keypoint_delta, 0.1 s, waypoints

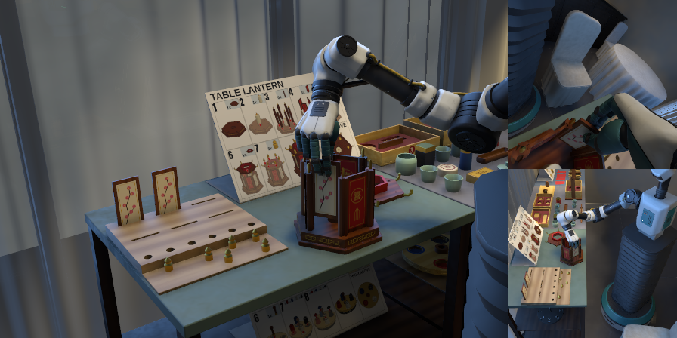R 125 432 1119, 2 100 -4, -43 -3 -90, 2, tips 15 37 125, 24 54 126, 6 53 126, -9 41 61, -21 40 55. Base. Camera 611, -2 36 93, 100 5 0

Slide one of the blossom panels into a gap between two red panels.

R500536500498499496502500504t500505498i499498499m500496498r500500501l501500500 B501500500
